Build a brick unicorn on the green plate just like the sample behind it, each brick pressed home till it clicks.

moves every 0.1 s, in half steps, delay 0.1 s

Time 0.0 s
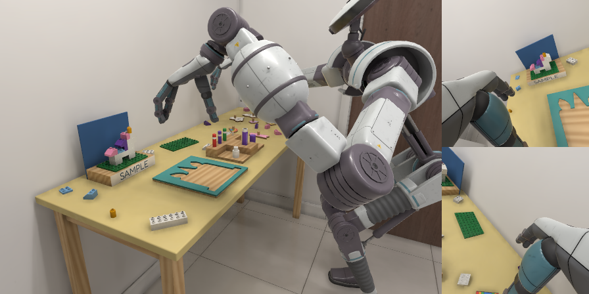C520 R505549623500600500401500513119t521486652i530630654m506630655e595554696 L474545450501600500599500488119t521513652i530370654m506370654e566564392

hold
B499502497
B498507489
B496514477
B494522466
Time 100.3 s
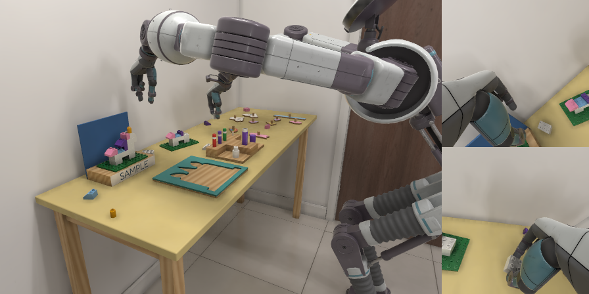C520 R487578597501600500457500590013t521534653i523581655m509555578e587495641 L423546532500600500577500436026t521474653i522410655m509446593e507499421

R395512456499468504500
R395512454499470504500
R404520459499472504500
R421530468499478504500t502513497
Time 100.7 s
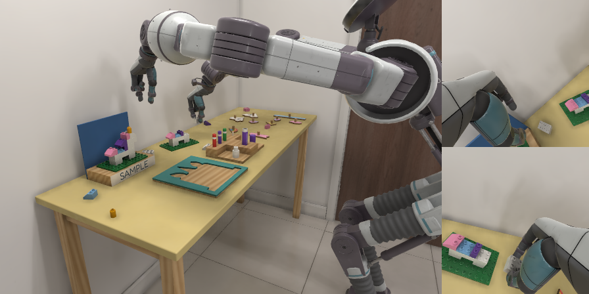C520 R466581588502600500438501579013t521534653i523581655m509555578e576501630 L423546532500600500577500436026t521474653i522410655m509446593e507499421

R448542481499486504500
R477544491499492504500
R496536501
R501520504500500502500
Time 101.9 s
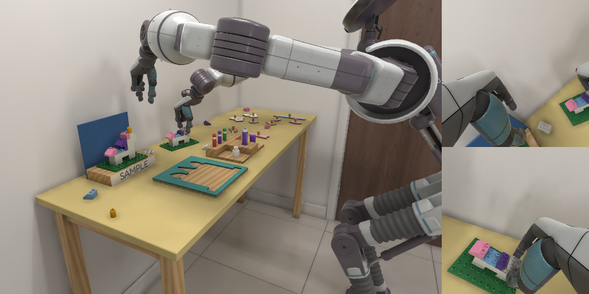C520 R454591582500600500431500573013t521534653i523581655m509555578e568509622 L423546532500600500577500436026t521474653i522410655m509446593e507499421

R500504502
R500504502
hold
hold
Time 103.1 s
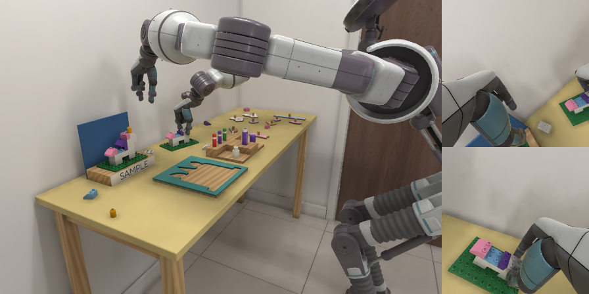C520 R453593582499600500431500573012t522535653i523580654m509555579e568511622 L424546532500600500577500436026t521474653i522410655m509446593e507499421

hold
R498512500t501514496i501486496e497498496
R498504500t499500500i499500500e500492498
R498502500
Rt501500500i500501500
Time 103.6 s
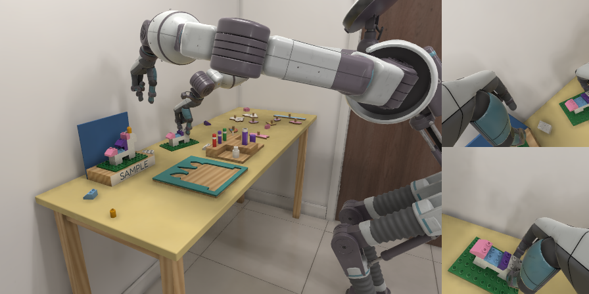C520 R453593582500600500432500573015t521533653i523581654m509555578e568510622 L423546532500600500577500436026t521474653i522410655m509446593e507499421

R500500502t501500500
R500496502i500501500
R500472502t500496500i499505500m500500501
R503448508500502502500t500491500i499510500m500499507
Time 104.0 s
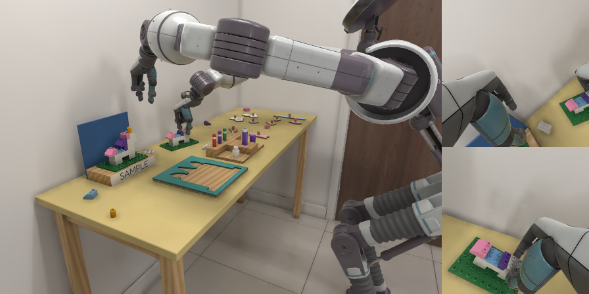C520 R453592582500600500431500573017t522532653i523583655m509555578e568509622 L423546532500600500577500436026t521474653i522410655m509446593e507499421

R515442542495504505500m500498509
R530458580491508509500t500496500i499504500m500499509
R538474610489510511500m500500507
R540482616488510513500m500501505
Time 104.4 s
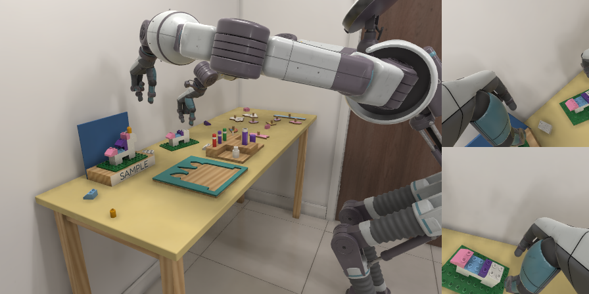C520 R457582592496600497434500575028t521524653i522592655m509554588e574505629 L423546532500600500577500436026t521474653i522410655m509446593e507499420

R538486616490510513500
R540490614490512513500e577502572
R540496614490512513500m500500501e582504569
R540502614490510513500e582512565
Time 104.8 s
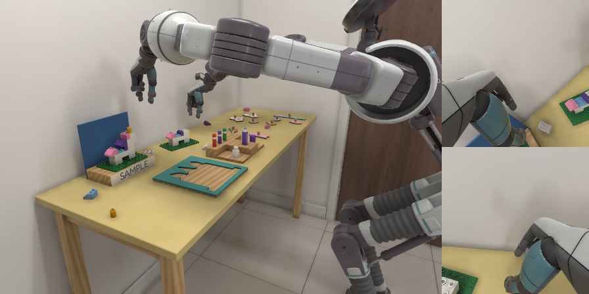C520 R464580615486599490440500580028t521524653i522592655m509554592e589505646 L423546532500600500577500436026t521474653i522410655m509446593e507499421

R542516614490510513500e579524561
R538516614490510515500e578524554
R540534610490510513500
R539540606492510513500
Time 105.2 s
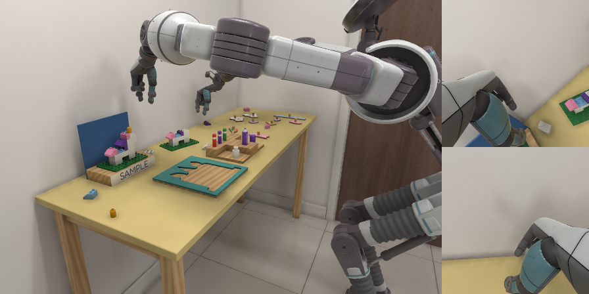C520 R471582638476596484446500584028t521524653i522592655m509554593e605508658 L423546533500600500577500436026t521474653i522410655m509446593e507499421

R538550600492510513500
R533552591494510513500
R522550561
R512546532498504504500e515522508
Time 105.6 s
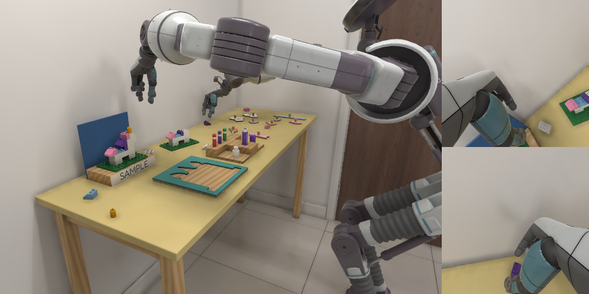C520 R477592657467593482451500587028t521524653i522592655m509554593e619517666 L423546533500600500577500436026t521474653i522410655m509446593e507499420

R503530508e498508500
hold
hold
hold
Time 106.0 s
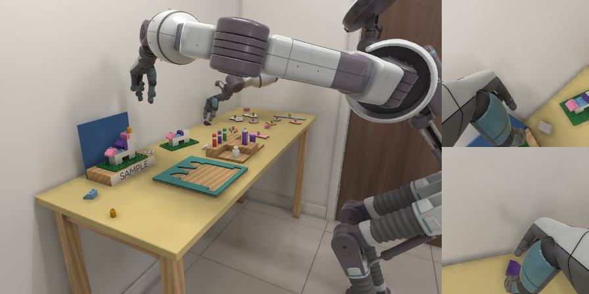C520 R478596659466592481452501588028t521524653i522592655m509554593e620519667 L423546532500600500577500436026t521474653i522410655m509446593e507499420

hold
R494516503t500503500i500497500
R489530507t501505499i501495499m500500499
R491540505t500501500i500499500m499500500
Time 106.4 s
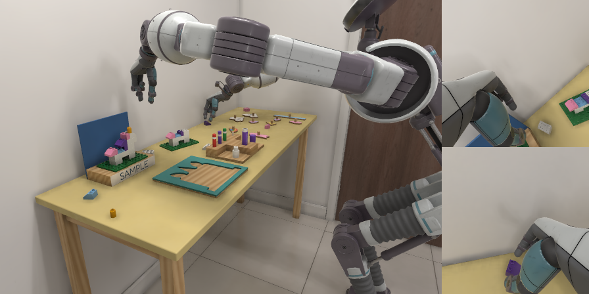C520 R477598660466592481452501588026t521526653i522590655m509554593e620520667 L423546532500600500577500436026t521474653i522410655m509446593e507499421

R496532503t500501500i500498500
R500520502t500508499i501491499m500500498
Rt500500501i500499500m500500501
Ri500503501
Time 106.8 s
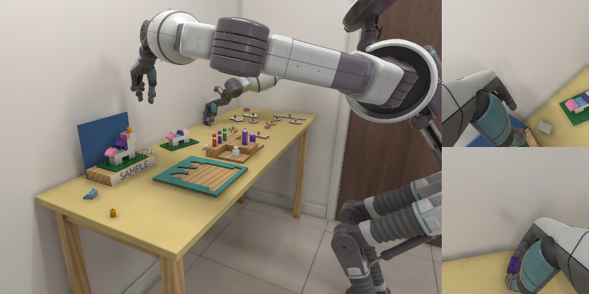C520 R476604660466592481452501588018t522531652i523584654m508554591e618523666 L423546533500600500577500436026t521474653i522410655m509446593e507499421

Ri499505501
hold
Rt499504500i500496500
Rt500507500i501494500
Ri501494500
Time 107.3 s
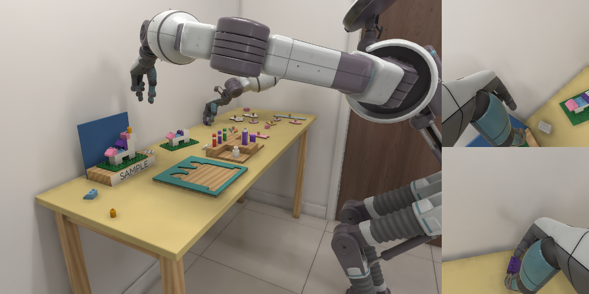C520 R476604660466592481452501588022t522528654i522588655m508554593e618523666 L423546532500600500577500436026t521474653i522410655m509446593e507499421

Rt500506500i501494500
Rt499502500i500497500
Rt500505498i500495498m500500499
Rt500511497i501490497m500500496
Rt500513496i501488497
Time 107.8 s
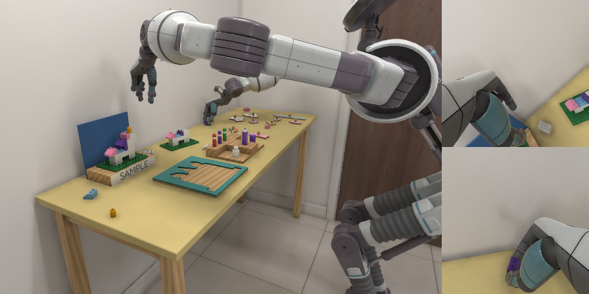C520 R476604660466592481452501588014t522534654i523582655m508554593e618523666 L423546532500600500577500436026t521474653i522410655m509446593e507499421

R500488500t500508498i501494499m500500496
R500462500t500506499i501495499m500500496
R498440482502508502500m500500496
R499436447500524500500m500500496e477464489
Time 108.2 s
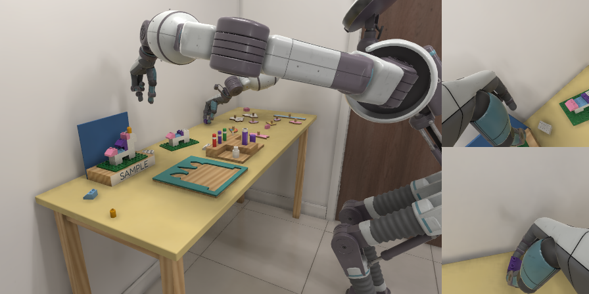C520 R476599660466592481453500588013t521534653i523582655m508554587e619522666 L423546533500600500577500436026t521474653i522410655m509446593e507499421

R499448413500538500500i501493499m500500496e454468478
R498456393500548498500t501508498i501492498m500500496e434468465
R497470385500552498500t501510498i501490498m500500496e415478453
R495478380500554498500t501511497i501489497e403484441
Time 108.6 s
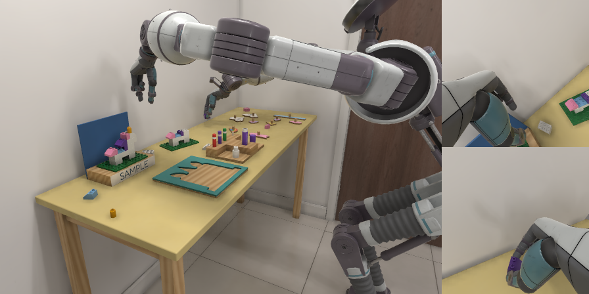C520 R477589644461592491478500597013t521534653i523582655m508554582e612516663 L423546532500600500577500436026t521474653i522410655m509446593e507499421

R497496381501554496500t502512497i502488497m500501498e392498430
R495510380501554496500t502514496i502487496e387506419
R495528382501554496500
R494540386500552498500m500501499
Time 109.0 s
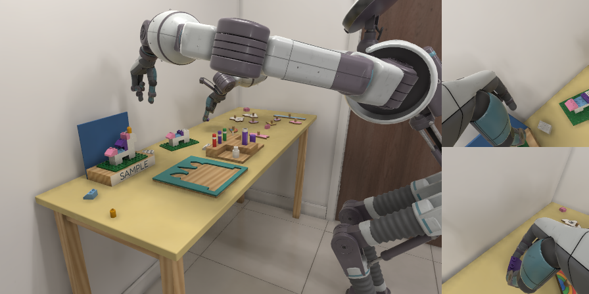C520 R477588622461592505514501599013t522535653i523581655m508555579e593515650 L423546532500600500577500436026t521474653i522410655m509446593e507499421

R497552401500546498500
R498558423500536498500e429526424
R500556452500522498500e451508443
R501548478500510498500
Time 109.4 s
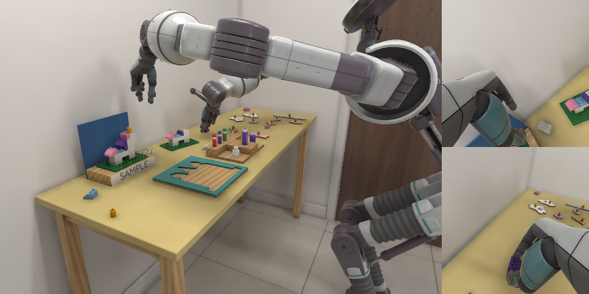C520 R476598605464592516542501591013t522535653i523582654m508556578e575522634 L423546532500600500577500436026t521474653i522410655m509446593e507499421

R501534494
R500518498t501508498i501491498
R500504500500500500500t501505499i501495499
Ri501494499
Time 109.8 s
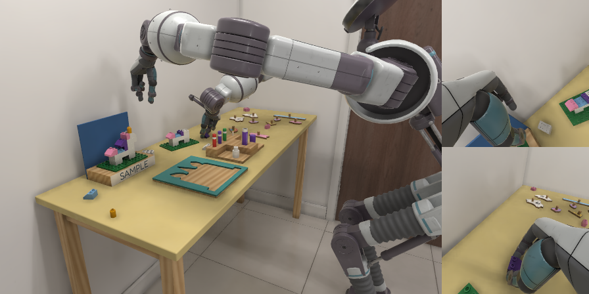C520 R476604603465592517544500590014t522535653i523582654m508556578e572523629 L423546533500600500577500436026t521474653i522410655m509446593e507499421

Rt501507499i501493499
Rt500505499i500494499 Lt500502500i500498500
Rt500502500i500498500
Rt500499500i500500499
Ri500501500
Rt500499500i500501500
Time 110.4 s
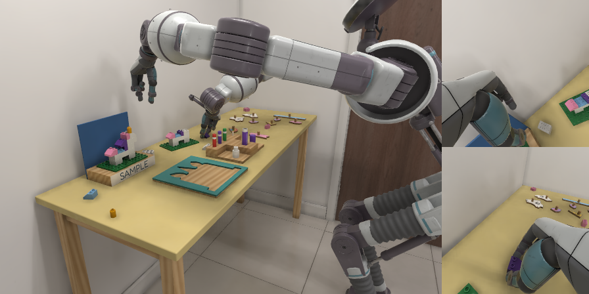C520 R476604603465592517544500590015t522534653i523583655m508556578e572523629 L423546532500600500577500436028t521476653i522408655m509446593e507499421

Rt500498500i500501500
Rt500496500i500503500
Rt499492500i499507500m500499504
Rt499491500i499508500m500498509
Rt499491500i499507500m500498509
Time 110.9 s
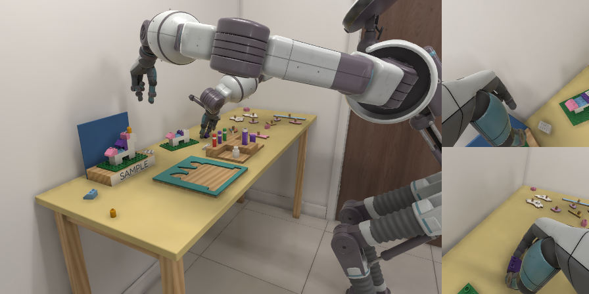C520 R476604603465592517544500590022t522529653i523588655m508555581e572523629 L423546532500600500577500436028t521476653i522408655m509446593e507499421

Ri499505500m500500508
Ri499504500m500500506
Rt499500500i499502500
Rt500503500i500498500
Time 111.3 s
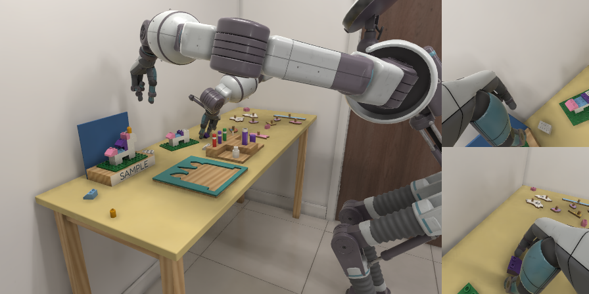C520 R476604603465592517544500590030t521523653i522593654m508554591e572523629 L423546532500600500577500436028t521476653i522408655m509446593e507499421

R500502500t500509499i501492499m500500498
R500500500t501514498i502487498m500500496
R500494502t501513498i502488498
R500472502t499495501i499505501m500500503
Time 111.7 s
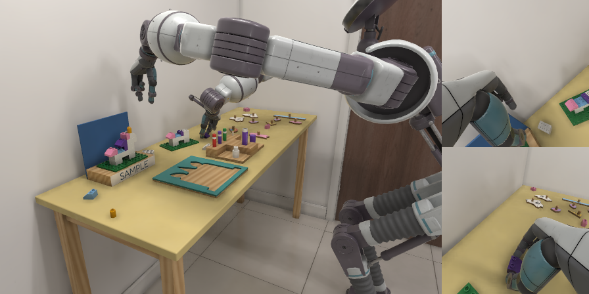C520 R476604603465592517544500590015t522533652i523583653m508554589e572523629 L423546533500600500577500436028t521476653i522408655m509446593e507499421

R504446502500498500500t499491502i498509502m500500503 L503498504500498500500
R520422505498484498500t499490502i498508502m500500503 L517494522500484500500
R541412511499470494500t500497501i500502501m500501502 L537490545500466500500
R558406520497460492500i500499500 L555484572500448500500e493458552
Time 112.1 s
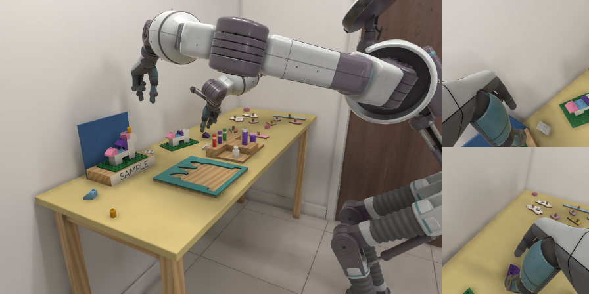C520 R478593603465593514538500592027t521525654i522592655m509554592e574518632 L425546535500600500581500442028t521476653i522408655m509446593e507498421

R564408522497456492500 L567480589500438502500e492442576
R564408522497452492500 L572482598500432502500e489442601
R566412521497450490500 L572486598498430502500e490444622
R572420521498446488500 L572492596498428500500e495448634
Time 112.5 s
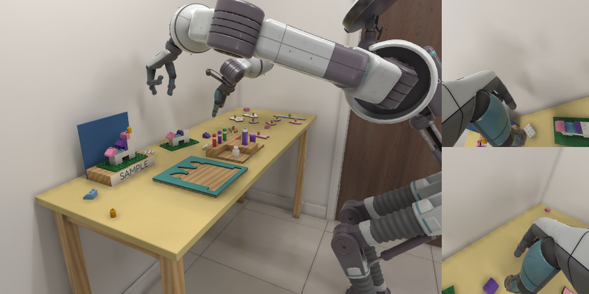C520 R491574607468595503508499600027t521525654i522590655m509555593e591504646 L438542552500600501598500481028t521476653i522408655m509446593e505489435

R578430524500442486500 L572494596498430500500e499454649
R583448527502440486500 L574502596498430500500e504468656
R585468525504438486500 L572516596498430500500e510482661
R584486523504438488500 L567540591498434500500e512500657
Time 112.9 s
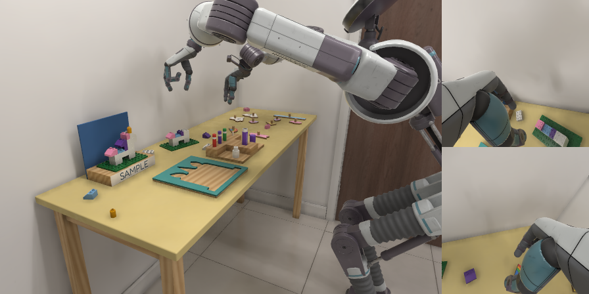C520 R508562611478597493468499595027t521525654i522590655m509555593e614495659 L452542571500600501596500529028t521476653i522408655m509446593e504481462

R584496523505436489500 L560562584498440500500
R584504523505436489500 L551584571498450500500
R584508523507436489500e629522535 L545594560498458500500
R584510523509438491500e626524526 L538602551498462500500
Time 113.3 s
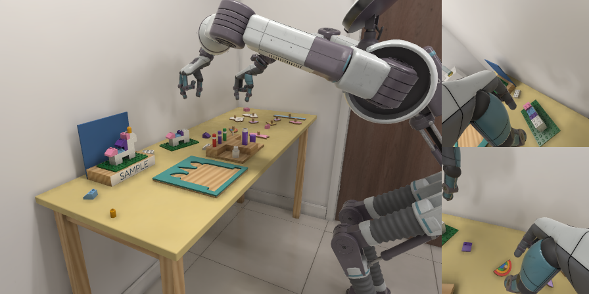C520 R525561616490599491431499572027t521525654i522590655m509555593e639497670 L464555587500600501577500563028t521476653i522408655m509446593e505484490

R586512521509438491500e624528520 L536604549498464500500
R584516521509440493500e619534513 L536606549500464500500
R578516520509444495500e614536509 L538604549500464500500
R562514516506454497500e587530501 L536602547500466500500
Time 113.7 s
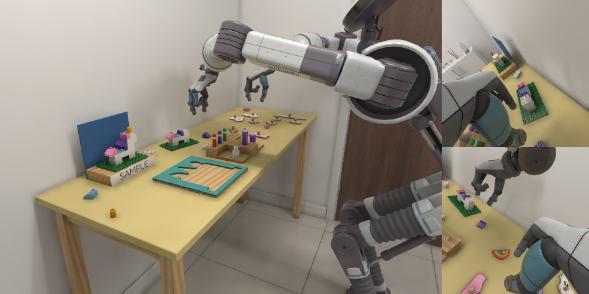C520 R542564620498600497407499537027t521525654i522590655m509555593e663502674 L471576597500600500559500581028t521476653i522408655m509446593e507497508

R545510510504466497500 L531596542500470500500
R522506505502482498500 L520580529500480500500e518556551
L508562513500490500500e511536526
R500500500 L501532504e505514509
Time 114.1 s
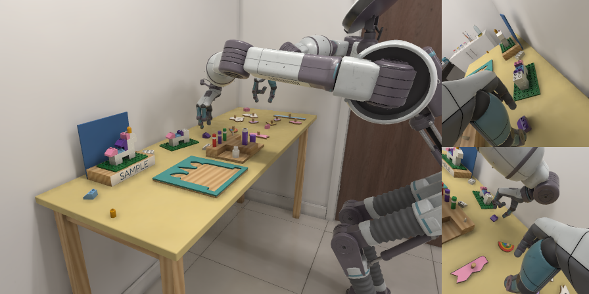C520 R550565622499600500401499517027t521525654i522590655m509555593e677506675 L477594605500600499543500590028t521476653i522408655m509446593e511511522

hold
hold
hold
L500502500
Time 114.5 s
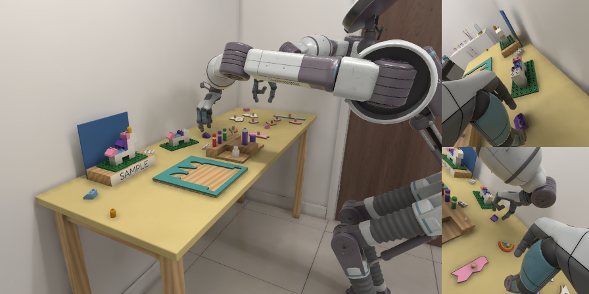C520 R550565622500600500402500517027t521525654i522590655m509555593e678506675 L477596605500600500542500591028t521476653i522408655m509446593e512513523

hold
hold
L498500500
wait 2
L500502500
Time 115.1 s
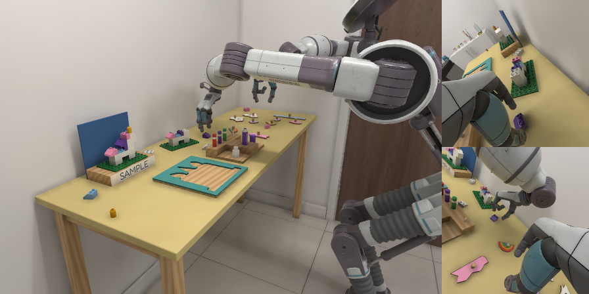C520 R550565622500600500402500517027t521525654i522590655m509555593e678506675 L476597605500600500543500590028t521476653i522408655m509446593e512513523

hold
hold
L499516496500498500500t501499500i500501500
L497534492500496500500t500494499i500506499m500500499
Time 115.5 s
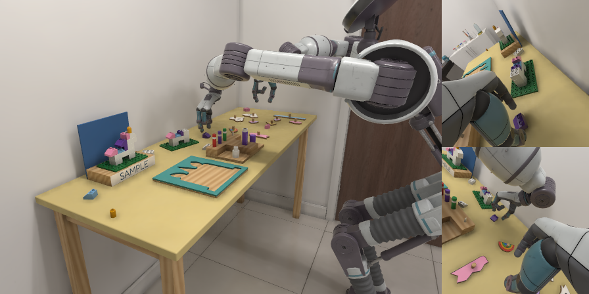C520 R550565622500600500402500517027t521525654i522590655m509555593e677506675 L476597605500600500543500591028t521476653i522408655m509446593e511514523

L497544490500496500500t500498500i500502500m499500500
L497536496t500497500i500503500
L498522498t501492499i501508499m500500498
Lt500499500i500501500m500500501
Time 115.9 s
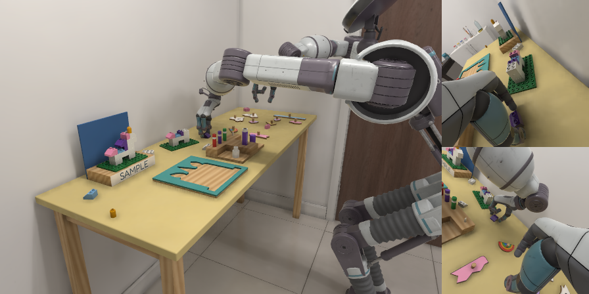C520 R550565622500600500402500517027t521525654i522590655m509555593e677506675 L476605603500600500541500591022t521472653i522412655m508446592e511518523

Lt500503500i500498500
Lt499505501
L500500500
hold
hold
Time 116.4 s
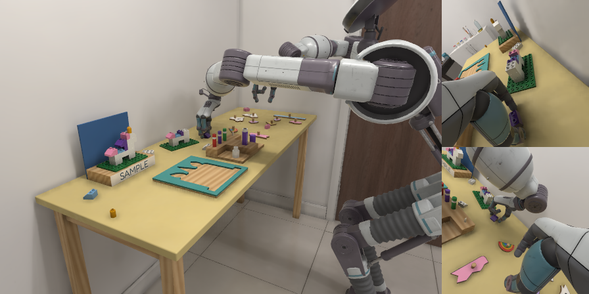C520 R550565622500600500402500517027t521525654i522590655m509555593e678506675 L476605603500600500541500591024t521473653i523412654m508446593e511519523

L502498500
hold
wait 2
Lt500496500
Lt500493500i500503500
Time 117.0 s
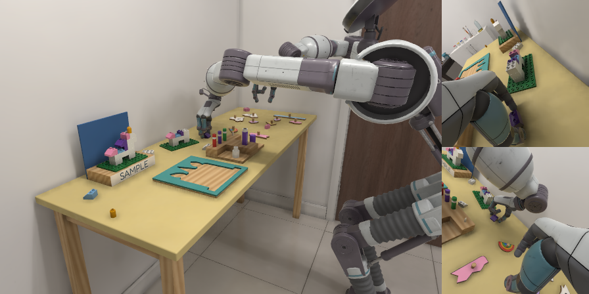C520 R550565622500600500402500517027t521525654i522590655m509555593e678506675 L476605603500600500541500591024t521473653i523412654m508446593e511519523

hold
Lt500495500i500503501
Lt500496500i500503500
Lt500496500i500505500
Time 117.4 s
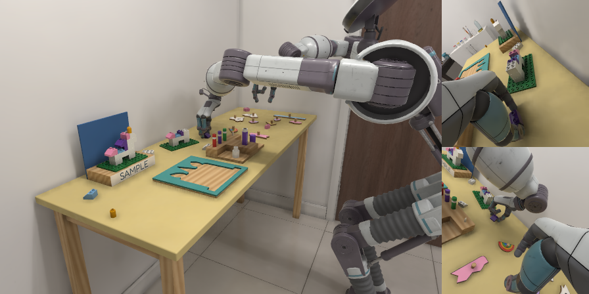C520 R550565622500600500402500517027t521525654i522590655m509555593e678506675 L476605603500600500541500591016t521466653i523414655m508446593e511519523

Lt500500499i500502500
Lt501495499i501506499m500500499
Lt501490497i502511497m500501496
Lt501486496i502514496
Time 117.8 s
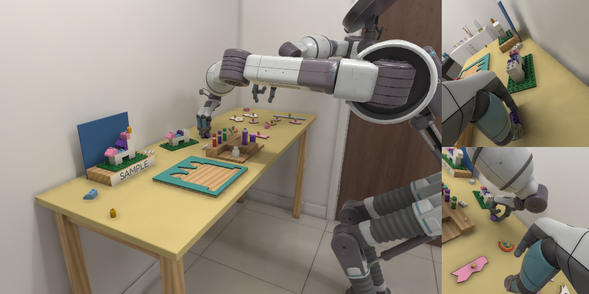C520 R550565622500600500402500517027t521525654i522590655m509555593e677506675 L476605603500600500541500591014t521465653i523416655m508446593e511519523

L500496500m500500496
L500472500m501500496
L496446498500504500500m501500496e498462488
L487430488500524500500m500500496e488442466
